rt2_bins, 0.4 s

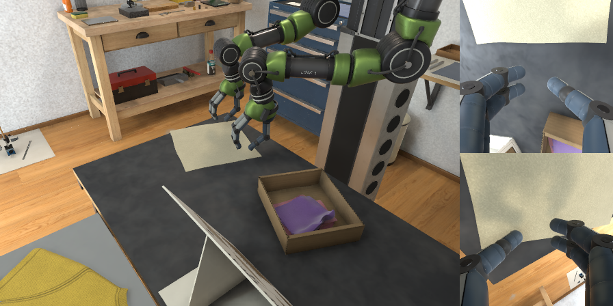R 311 -265 41, 38 -4 -93, 92 -9 38, 32, tips 0 -25 145, 12 24 146, -12 24 146. L 372 -15 86, 35 -10 -93, -87 34 -36, 26, tips 0 22 145, 12 -21 146, -12 -21 146. Base. Camera 826 645 617, -43 -70 -58, -86 51 1

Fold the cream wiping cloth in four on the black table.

0 140 126 127 131 143 123 191 128 128 128 128 128 128 128 128 128 139 109 115 133 143 140 202 128 128 128 128 128 128 128 128 128 128 128 128
